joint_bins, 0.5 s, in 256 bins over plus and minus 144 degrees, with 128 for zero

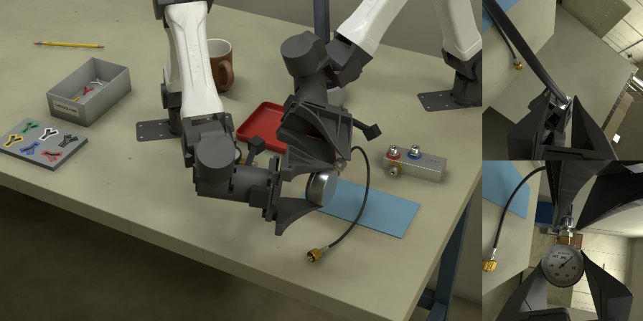R joints 4 22 117 -25 19 50, 449 -100 141, 23 96 -13, -25 19 95, 62. L joints 66 25 110 -26 146 -49, 400 -60 141, 97 -13 -18, 22 39 89, 40. Camera 1406 -337 969, -78 9 -62, 13 99 -3

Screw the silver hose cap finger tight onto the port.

128 128 128 128 128 128 193 115 115 127 153 89 176 136
